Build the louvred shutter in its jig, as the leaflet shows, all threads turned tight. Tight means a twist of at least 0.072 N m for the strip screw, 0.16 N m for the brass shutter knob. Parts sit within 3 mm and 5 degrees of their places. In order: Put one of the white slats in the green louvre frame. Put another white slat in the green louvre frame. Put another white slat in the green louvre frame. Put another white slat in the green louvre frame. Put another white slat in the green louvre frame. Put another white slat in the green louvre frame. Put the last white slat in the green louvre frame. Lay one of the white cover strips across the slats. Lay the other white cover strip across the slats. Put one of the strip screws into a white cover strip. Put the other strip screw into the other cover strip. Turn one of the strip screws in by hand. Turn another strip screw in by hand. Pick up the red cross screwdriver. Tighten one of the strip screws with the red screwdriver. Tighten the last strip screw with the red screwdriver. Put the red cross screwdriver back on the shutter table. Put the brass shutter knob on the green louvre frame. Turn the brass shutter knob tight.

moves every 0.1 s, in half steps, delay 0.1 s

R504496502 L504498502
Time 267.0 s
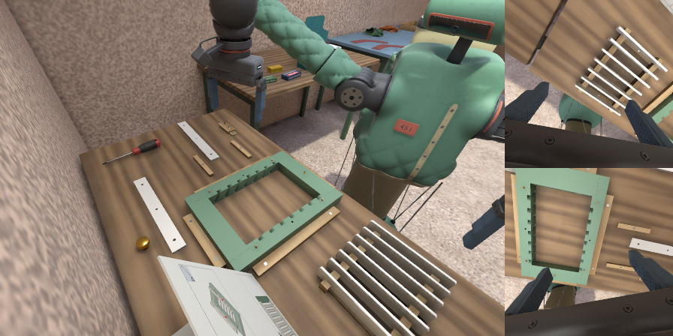C542 R490569372500600500412500548110e488518499 L595578287500600500412500547110e720540274

B500500496
B499500485
B498500470
B497500456
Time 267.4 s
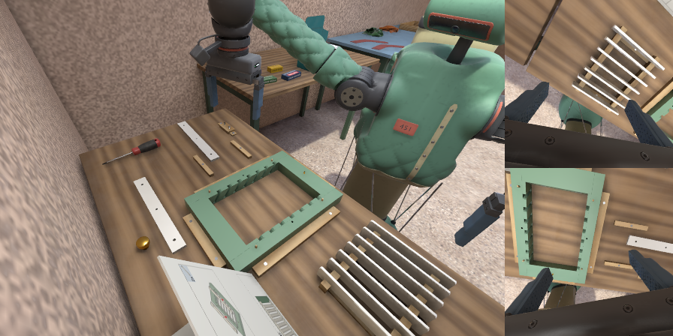C542 R488568380500600500414500552110e491518507 L589578290500600500414500551110e712540272

B496500444
B495500433
B495501428
R504496499 B495501425
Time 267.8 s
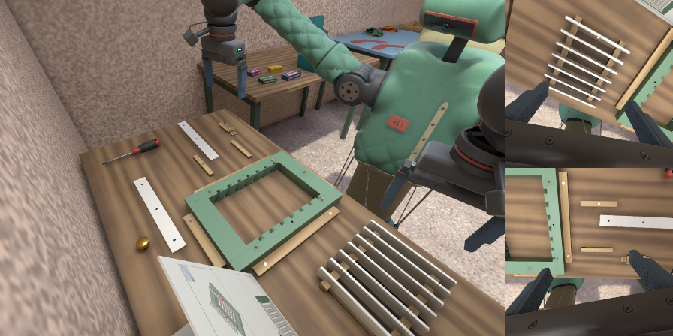C542 R480569409500600500423500564110e501518530 L566578305500600500423500564110e690540268

B495500424
B495500430
B495500437
B496500447
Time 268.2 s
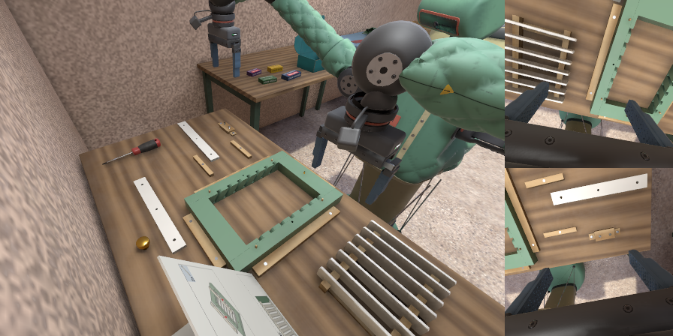C542 R478569449500600500438500579110e524518563 L540578329500600500438500579110e654540267

B497500461
B498500476
L502498496
hold
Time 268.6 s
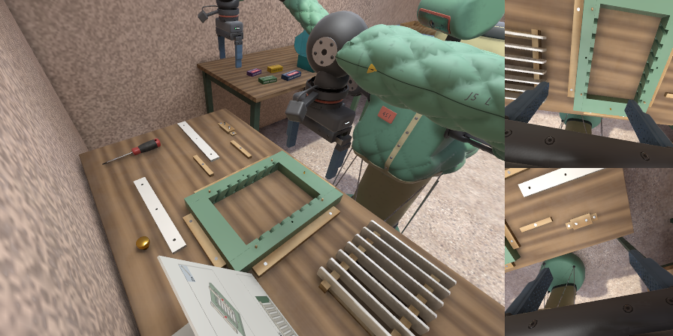C542 R480569468500600500446500584110e539518579 L530578342500600500446500584110e633540270

hold
hold
hold
hold
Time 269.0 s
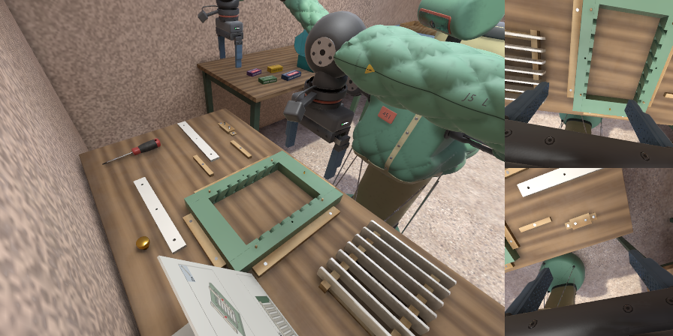C542 R480569468500600500446500584110e540518580 L530578342500600500446500584110e632540270

hold
hold
E504500
E524500
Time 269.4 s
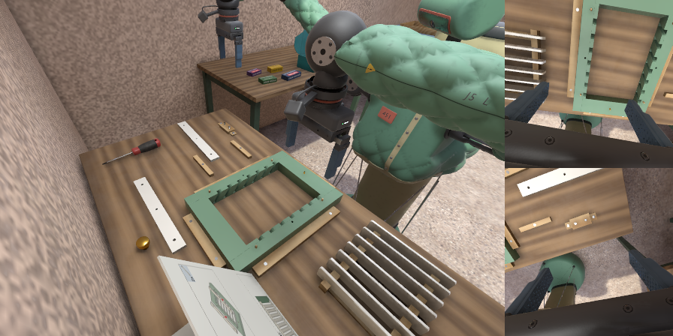C542 R480569468500600500446500584110e540518579 L530578342500600500446500584110e633540270

E555500
E588500
E609500
E609500
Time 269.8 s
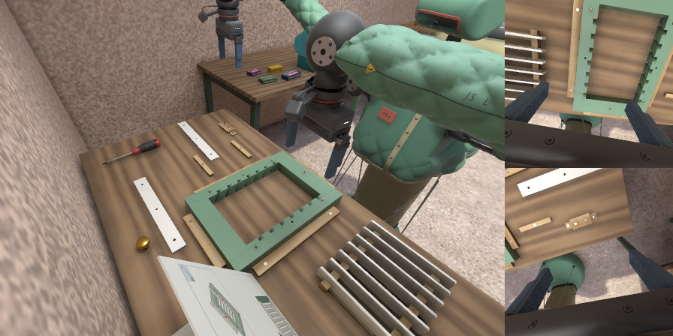C542 R480569468500600500446500584110e540518579 L530578342500600500446500584110e633540270

E590500
E557500
hold
hold
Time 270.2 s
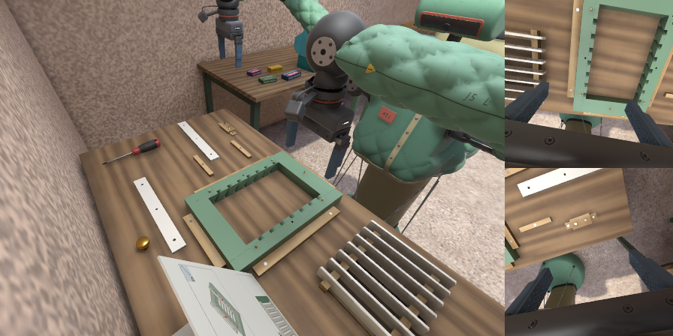C542 R480569468500600500446500584110e540518579 L530578342500600500446500584110e633540270

hold
hold
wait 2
L542516482498524499488
L582534465498546499476
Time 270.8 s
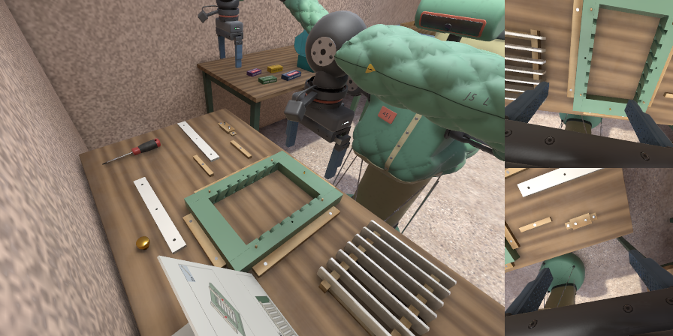C542 R480569468500600500446500584110e540518579 L530578342500600500447500585110e635541269

L604542453499558497500
L603540455498558496472e583544461
L601542458498558496500e583542468
L601542458498558496488e589546469
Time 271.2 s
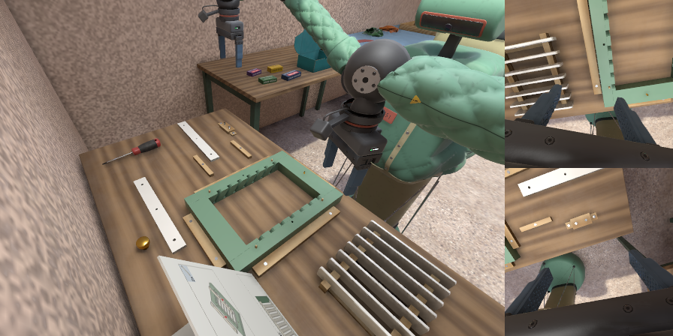C542 R480568467500600500446500584110e540518579 L548586334501600498480502598074e649549262

L600544455499558494500e592552472
L599542457499558494488e591550478
L602544456499558494500e597548482
L600542455499558494488e601546487
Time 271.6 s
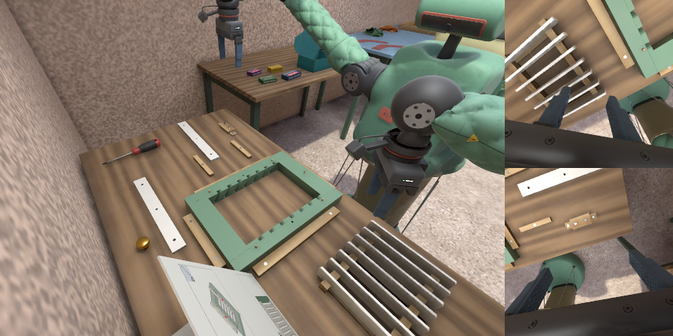C542 R480569468500600500446500584110e540518580 L571597324503600496527503596050e675560255

L603542455499558494500e606544495
L602542457500558493488
L599542457500558493500
L594540458500556493500
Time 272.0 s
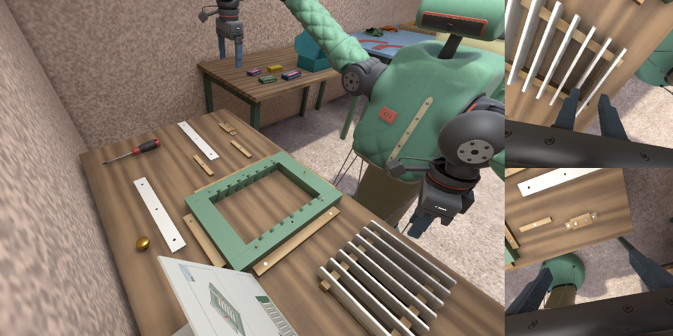C542 R480568468500600500446500584110e540518579 L592606315505600494564502577026e699570255

L562524474500536496500
L524508492
L500498500498502499500
hold
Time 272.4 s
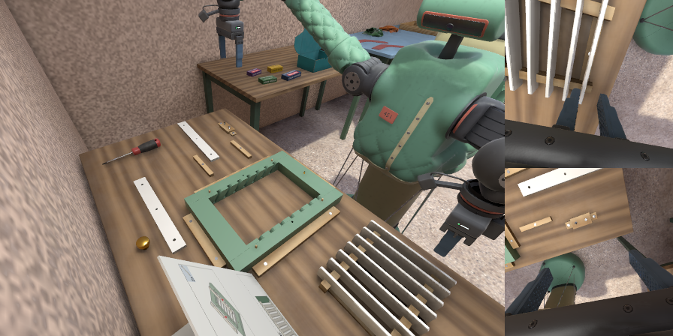C542 R480568468500600500446500584110e539518579 L602611310506600493579500562026e709573256

L497500505500500500497
L481522521506500506500
L463546538511500509496
L464556537512500508500e467512493
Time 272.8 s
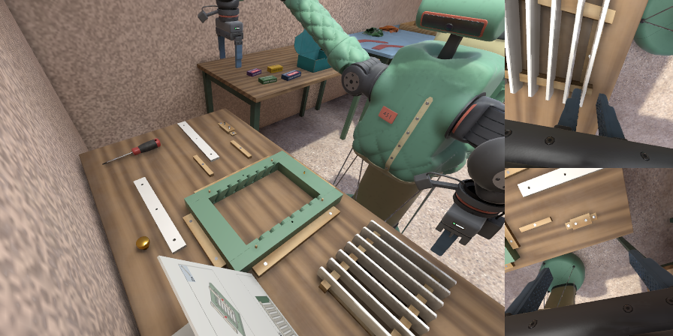C542 R480568468500600500446500584110e539518579 L600612312505600494579500562023e707574256

L478550524508500505500
L491540511
L500530504
L502516501
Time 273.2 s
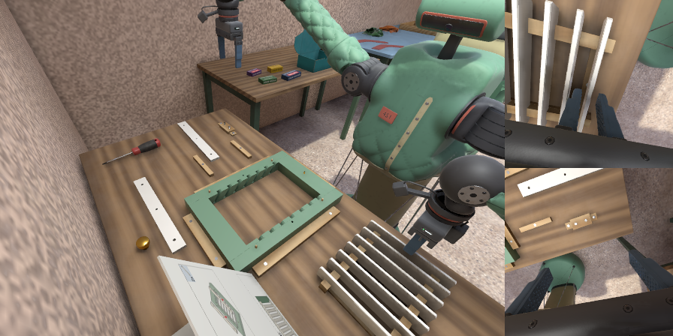C542 R480569467500600500446500584110e540518579 L594623317501600499579500562022e703576255

L502504501
hold
L502498501499500502478
hold
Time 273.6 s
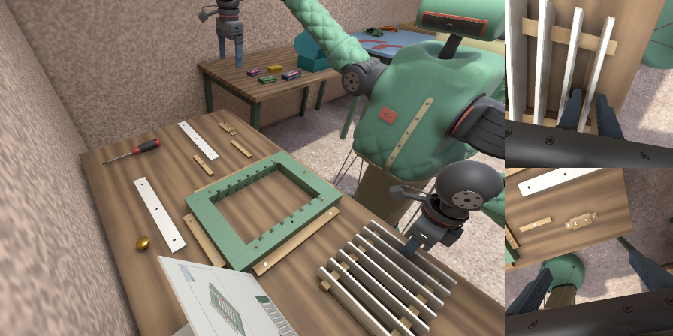C542 R480568468500600500446500584110e540518579 L594626317501600499579500562022e703577255

hold
hold
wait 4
L502496501
L502494501
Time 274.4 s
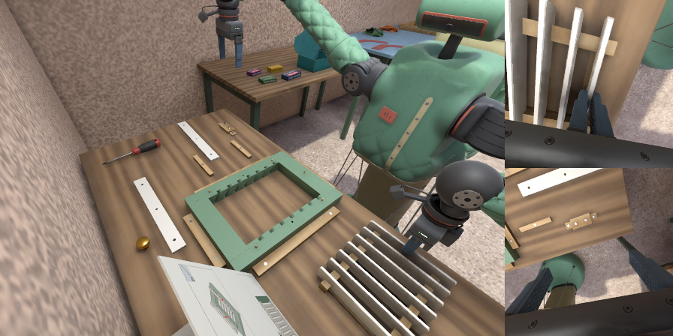C542 R480569468500600500446500584110e540518579 L594626317500600499579500562006e703577255

hold
hold
hold
L503490499
L503478499
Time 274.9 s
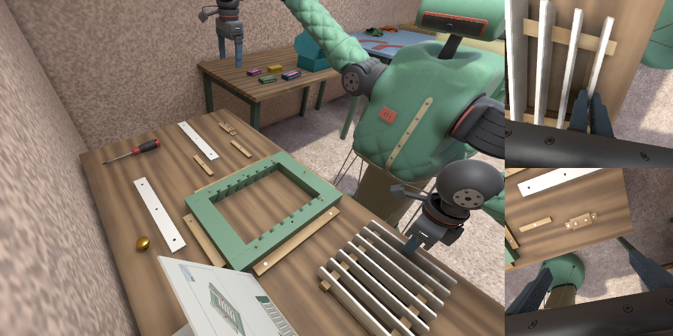C542 R480569468500600500446500584110e540518579 L594625317500600499579501562006e703577255

L502458501
L500444504
L491438513499500502500
L480440527497500505500e457470496
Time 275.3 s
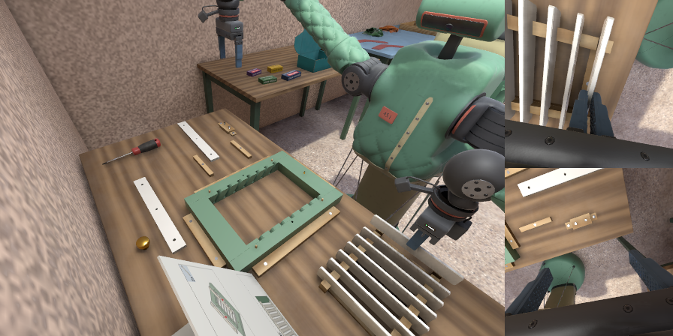C542 R480568468500600500446500584110e540518579 L594618317500600499579501561006e702575255

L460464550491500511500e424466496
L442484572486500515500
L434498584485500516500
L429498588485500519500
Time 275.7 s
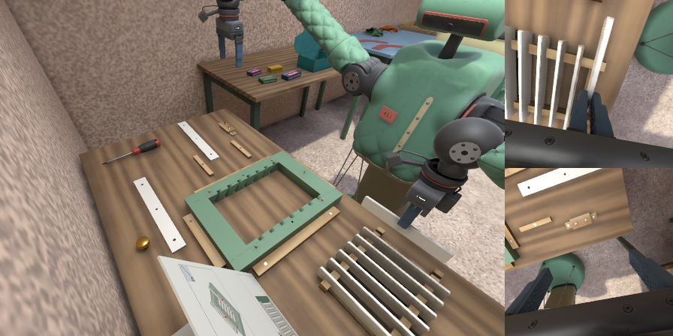C542 R480569468500600500446500584110e540518579 L584610329492599491578511561006e681567254

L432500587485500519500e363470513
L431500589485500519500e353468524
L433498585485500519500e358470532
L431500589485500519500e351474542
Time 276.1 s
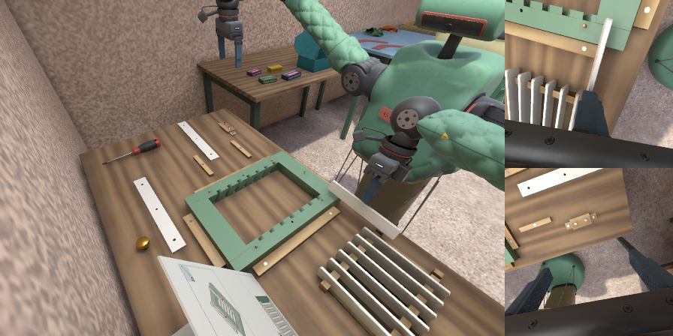C542 R480569468500600500446500584110e540518579 L570611347480596481576528559000e652560258

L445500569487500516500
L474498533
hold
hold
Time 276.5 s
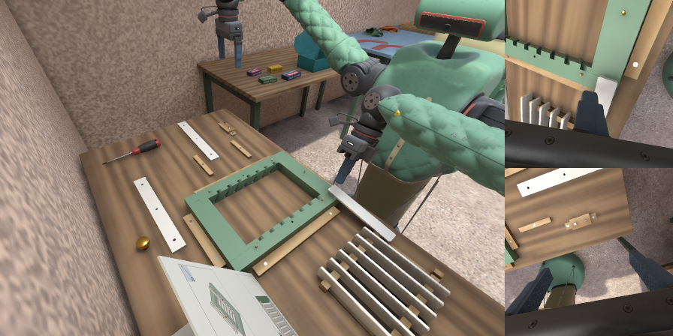C542 R479569468500600500446500584110e540518579 L560611359472592473573538557000e637557263

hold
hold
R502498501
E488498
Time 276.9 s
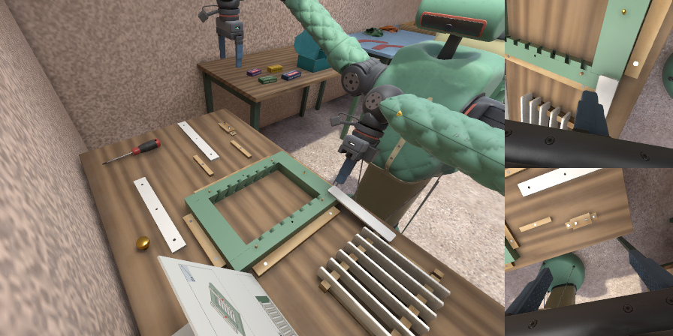C542 R480568468500600500446500584110e540518579 L560611358472592474573538557000e637557263

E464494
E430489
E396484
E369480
